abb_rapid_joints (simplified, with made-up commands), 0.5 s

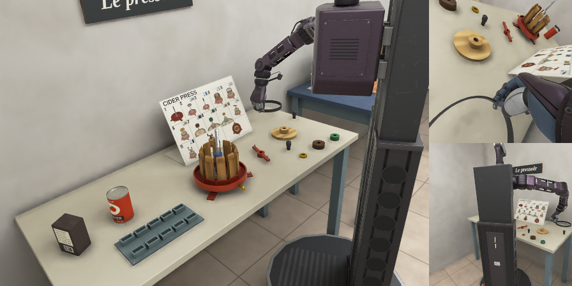R joints 60 71 -100 64 126 -54 -106, 376 -453 57, -4 -25 -97, 15 96 -25, 0, tips 13 34 104, 19 43 104, 5 44 104, -9 34 48, -18 34 43. Torso joints 668. Base. Camera 48 983 670, 33 -82 -47, -94 -34 -8
MoveAbsJ [60.2,70.6,-100.2,64.5,126.4,-54.2,-106.3], v10, fine, tool0;
g_MoveTo 0.0;
Set_thumb [12.8,34.3,103.6];
Set_index [18.7,43.5,103.9];
Set_middle [5.4,44.1,104.1];
Set_ring [-8.7,34.4,47.7];
Set_little [-18.1,34.4,43.5];
Set_torso [667.6];
Set_base [0.0,0.0,0.0];

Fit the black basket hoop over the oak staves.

MoveAbsJ [69.5,79.3,-99.6,86.8,112.7,-55.1,-84.2], v200, fine, tool0;
Set_thumb [19.6,71.9,77.1];
Set_index [15.7,26.1,94.4];
Set_middle [3.2,26.1,92.0];
Set_ring [-8.8,34.5,47.4];
Set_little [-18.1,35.4,42.5];
Set_base [0.1,0.1,0.0];
